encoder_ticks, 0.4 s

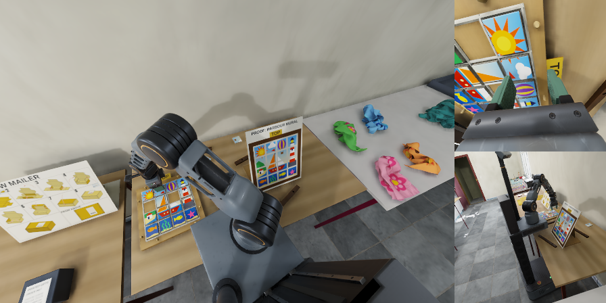R joints -34 44 99 0 37 -50, 455 267 62, 1 0 -100, 100 -9 1, 58. Torso joints 584. Base. Camera 5 131 753, 53 -29 -80, -48 -88 0
1659,2552,3169,2043,2468,1476,58,584,0,0,2048

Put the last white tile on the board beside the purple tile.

1832,2503,3267,2041,2419,1306,62,584,0,0,2048
